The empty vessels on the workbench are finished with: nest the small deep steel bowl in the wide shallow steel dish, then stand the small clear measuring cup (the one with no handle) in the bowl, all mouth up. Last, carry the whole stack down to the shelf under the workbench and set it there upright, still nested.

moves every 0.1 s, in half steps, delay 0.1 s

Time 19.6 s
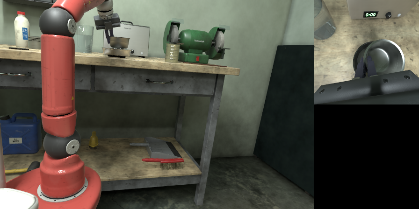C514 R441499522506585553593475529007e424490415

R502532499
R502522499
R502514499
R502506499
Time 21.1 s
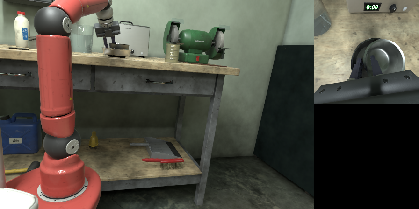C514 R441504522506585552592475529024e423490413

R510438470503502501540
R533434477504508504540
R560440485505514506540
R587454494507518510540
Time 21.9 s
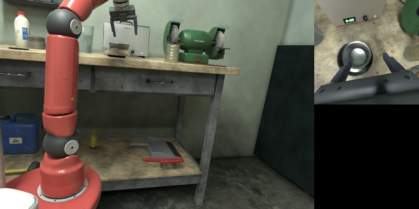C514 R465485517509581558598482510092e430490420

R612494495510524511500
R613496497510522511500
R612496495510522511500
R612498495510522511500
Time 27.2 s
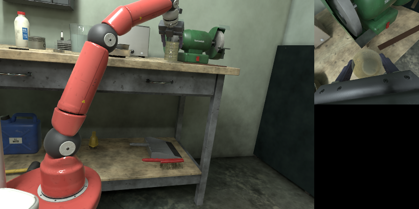C514 R516491522517574565597500474074e452495434

R418444492500484500500
R404446501500480500500
R403454504500480500500
R398462507500478500500
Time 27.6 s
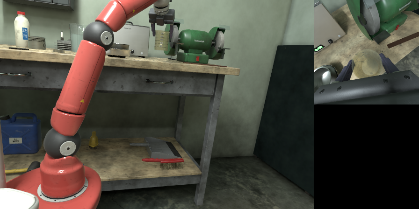C514 R500480521509574566599500486074e449494434

R395468506500478500500
R394478507500478500500
R392488508499480503500
R391496510501480502500
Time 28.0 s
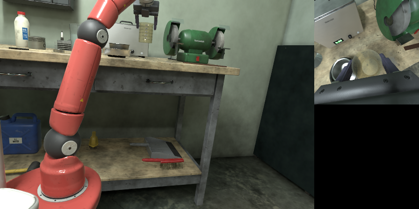C514 R478475523500574567600500501074e442493433

R394500511500478500500
R403500508500480500500
R418500506500484500500
R441500503501488502500
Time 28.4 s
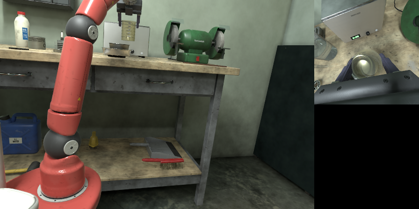C514 R457475525490575566599500515074e436491429

R462500501501492502500
R484500499
hold
hold
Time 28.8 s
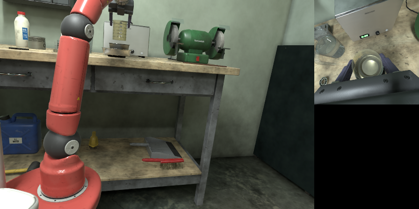C514 R450475526487574566598501519074e435491428

hold
hold
hold
R505498497
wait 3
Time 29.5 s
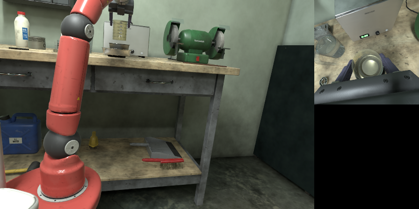C514 R451475526487574566598501519074e435491428

R501510497
R501524497
R501544497
R504558498
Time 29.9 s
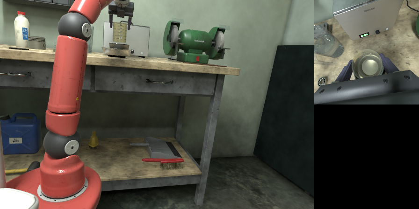C514 R450480526487574566598501519074e432490424

R504560498
R504550498
R501534497
R501522497
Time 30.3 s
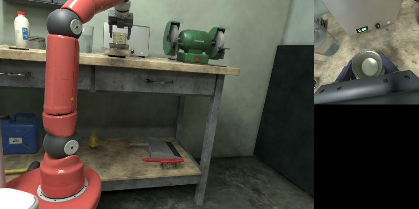C514 R451491526487574566598501519074e428490418

R501510497
hold
hold
R502502499497500499516
hold
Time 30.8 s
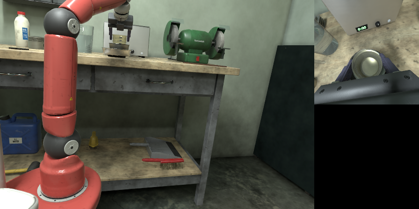C514 R451492526487574566598501519074e427490417

R502502499500500500500
R501498497
hold
hold
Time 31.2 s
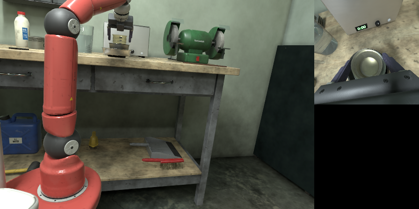C514 R451492526487574566598500519090e427490417

hold
R503498487
R507496474499498498500
R511490450498496496500
R515488432496494493500
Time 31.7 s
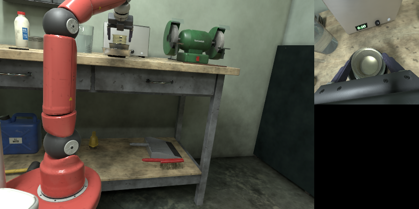C514 R451492523487575565598500520090e426490415

R513486419495492489500
R507492420494488488460
R492500439491484482460
R478508462489480479460
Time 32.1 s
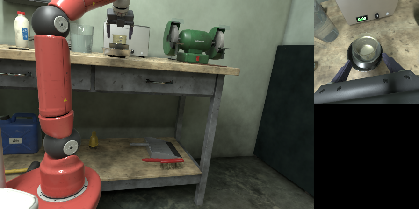C514 R453490508488578562596493527075e421490408

R467514483487478475460e484502495
R462518495487478475468
R461518502487478475500
R459518503487476475500
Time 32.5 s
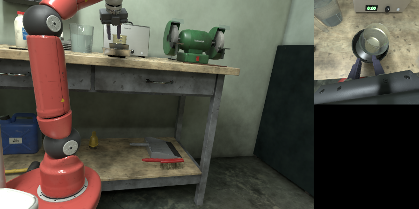C514 R446493505494584553589480542021e418490407

R462518504487476475500
R462516504490478476500
R470512502492484479500
R480508501493488486500
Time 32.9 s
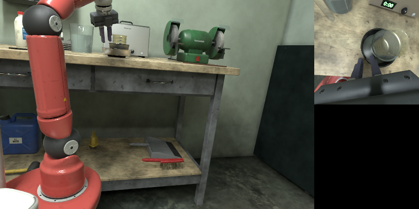C514 R438497506501589546576469557021e418490407

R491504500
hold
R501500497
hold
R502502499
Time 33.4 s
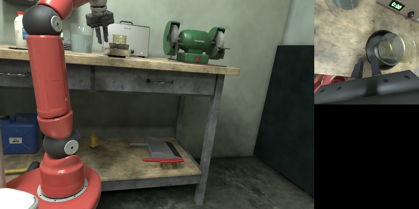C514 R435498506504590544572467561021e418490407

R503510505
R503520510
R502536517
R504546521
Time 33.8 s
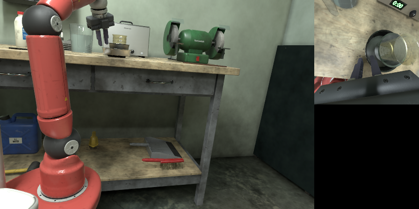C514 R436502508504590544572468561021e418490407

R504542521
R503530514
R503514505
R503504501
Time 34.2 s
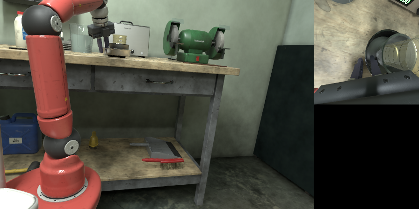C514 R436509511504590543572468561021e418490407

hold
R502500499500500500479
hold
hold
hold
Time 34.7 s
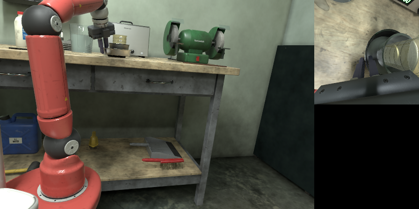C514 R436509511504590544572468561006e418490407

hold
hold
R503492496
R502484495
R503472492
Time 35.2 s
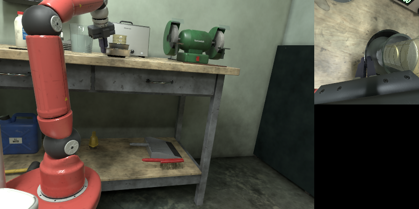C514 R436508511503590543573468561005e418490408

R504466489
R506466490
R505474493
R502484495
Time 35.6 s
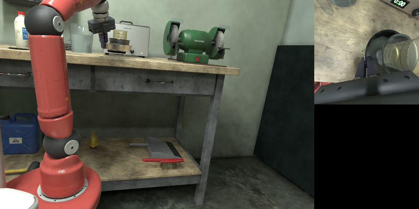C514 R437502509503590543573468561006e419490409

R501492497
hold
R502498499504500498500
hold
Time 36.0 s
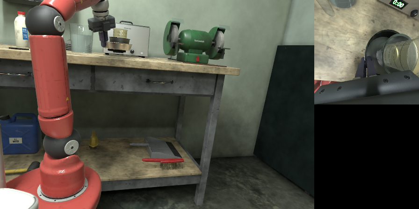C514 R437502509503590543573468561006e419490409

hold
R507494487501502497500
R515494472501508497500
R528490448502516499500
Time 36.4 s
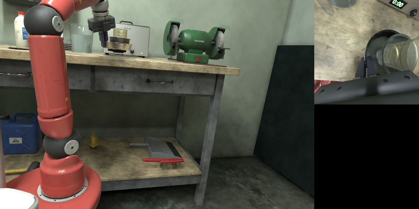C514 R438502507505590543574467559006e418490407

R537488427502522499500
R549486410502526499500
R553488401501530497500
R554490399501532497500e465516448
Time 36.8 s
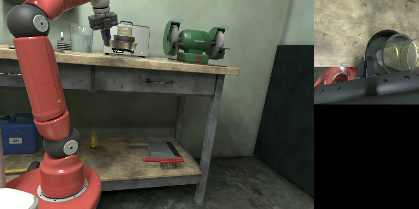C514 R446500490512590542583467545006e410493397

R553498397501532497500e473518446
R553518401502530499500e468520446
R548540409502528499500e467524443
R538568429499522498500e465526444
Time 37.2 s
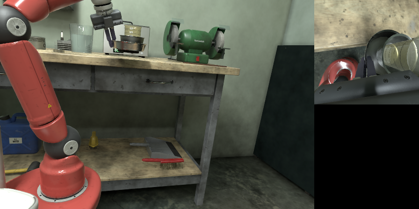C514 R457503471521590539591467526006e404497386

R525590452499514498500e466528450
R515604477499508498500e467528461
R508608489e472526467
R504610498e478520473
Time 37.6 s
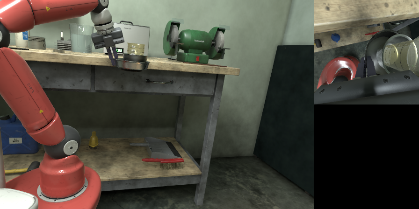C514 R460524464524590537593468520006e398502377

R502610499e481518476
R502610499
R502608499
R501600502
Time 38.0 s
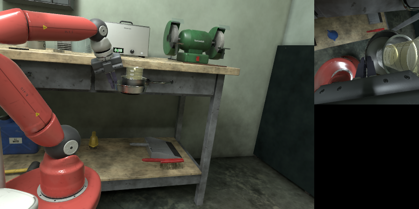C514 R460547464524590537593468520006e394506373

R501588502
R502564499
R502540499
R502518499
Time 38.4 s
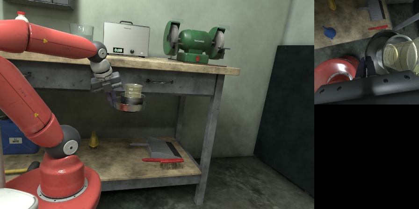C514 R460562464524590537593468520006e393506373

hold
hold
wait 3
R502498504
hold
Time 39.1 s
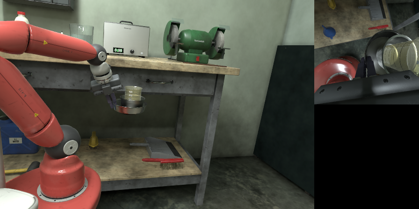C514 R460563464524590537593468520006e394506373

R502498504
hold
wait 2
R502504499e504508496
R502516499e504520496
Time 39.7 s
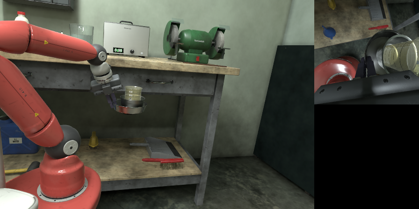C514 R460563464524590537593468520006e394506373

R502528499e501534497
R501540502e498542501
R501548502501500497500e498544501
R503550501e498542501
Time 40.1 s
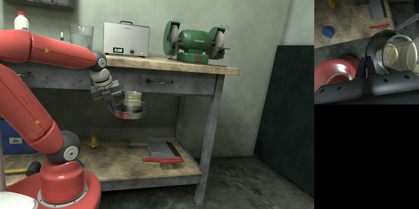C514 R460571464524590537592468520006e394513373

R502540499e497542499
R502536499e498542501
R500536500e498542501
R503536501e498542501
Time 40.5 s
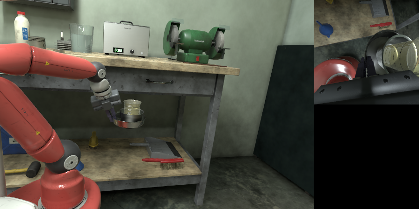C514 R460580464524590537592467520006e394521373

R502538499e498542501
R502534499e498542501
R500536500e498542501
R501536502e500542500
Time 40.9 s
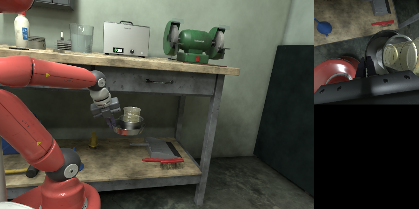C514 R460588464524590537592467520006e394529373

R503538501e500542500
R502536499e498542501
R502536499e497542499
R500536500e498542501
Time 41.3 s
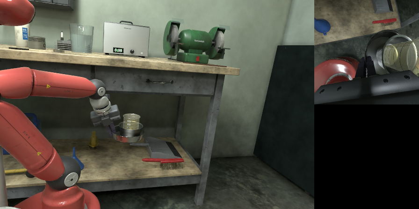C514 R460596464524590537592467520006e394537373

R503536501e500542500
R502536499e498542501
R502530499e497542499
R500520500e497538499
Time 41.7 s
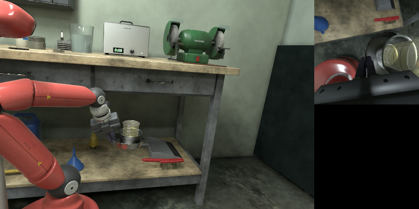C514 R460604464524590537592467520006e394546373

Re499524498
hold
hold
hold
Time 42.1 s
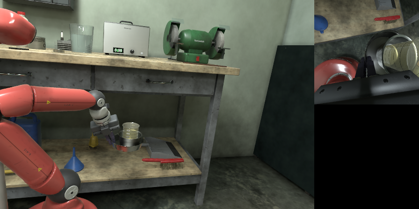C514 R460605464524590537592467520006e394548373

hold
R500508509499498498500
R497520521499492498500
R492538542499486498500
R488554560502482499500
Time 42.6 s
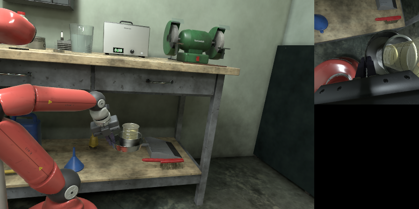C514 R459608467523590537592467523006e398546375

R483566573502480499500
R481574581502478499500
R482576583499480498500
R480578584499482498500
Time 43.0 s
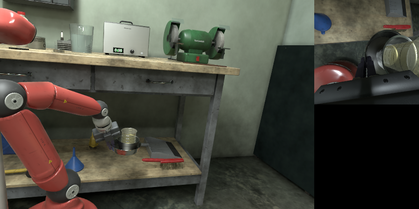C514 R456622482517590540587467536006e410537389

R479578582502484499500
R479580582502484499500
R480578580502486499500
R480578580502486499500
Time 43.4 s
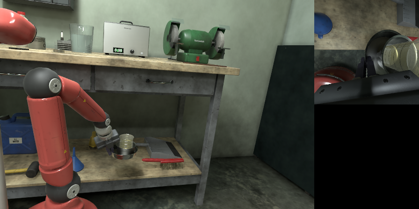C514 R451638499512590541583468546006e424532413

R480578580504488498500
R479580578504488498500
R477574574502490499500
R479566564502492499500
